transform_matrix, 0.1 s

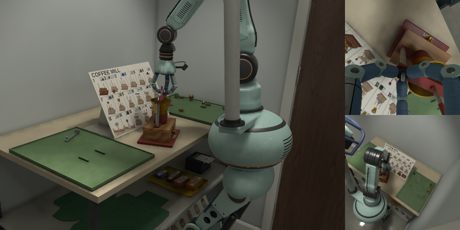R 284 98 185, 0 0 -100, -40 91 0, 16, tips 0 -16 133, 14 8 132, -14 7 132. Base. Camera -533 1267 563, 52 -79 -32, -82 -56 6
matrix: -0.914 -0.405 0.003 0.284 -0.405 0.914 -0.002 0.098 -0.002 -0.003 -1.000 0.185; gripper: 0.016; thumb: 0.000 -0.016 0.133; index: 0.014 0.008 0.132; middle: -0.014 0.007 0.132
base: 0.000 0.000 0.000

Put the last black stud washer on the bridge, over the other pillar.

gripper: 0.019; thumb: 0.000 -0.018 0.133; index: 0.016 0.009 0.132; middle: -0.016 0.009 0.132
